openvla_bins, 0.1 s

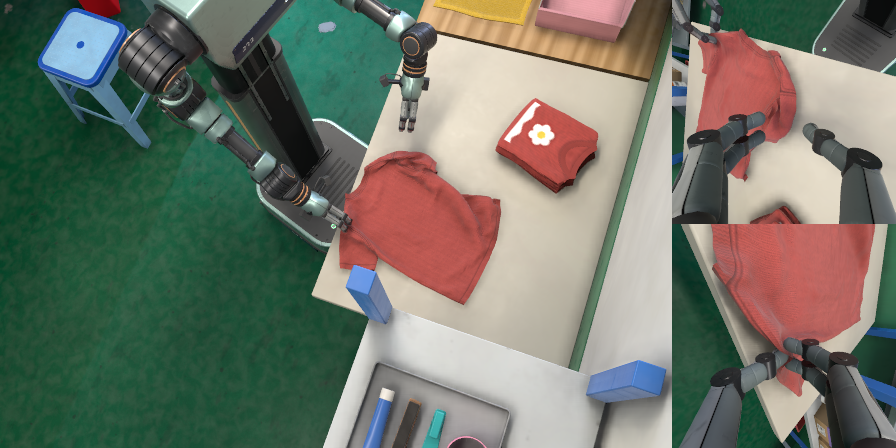R 22 2 1752, 71 48 51, 51 16 -85, 0, tips 0 -4 142, 12 7 144, -12 7 145. L 188 -276 1716, -5 71 71, 11 -70 71, 41, tips 0 30 146, 12 -28 147, -12 -28 147. Base. Camera 1695, -16 -29 -94

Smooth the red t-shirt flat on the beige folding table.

128 128 128 128 128 128 0 128 128 128 128 128 128 128 128 128 132 129 124 129 137 133 83 128 128 128 128 128 128 128 128 128 128 128 128
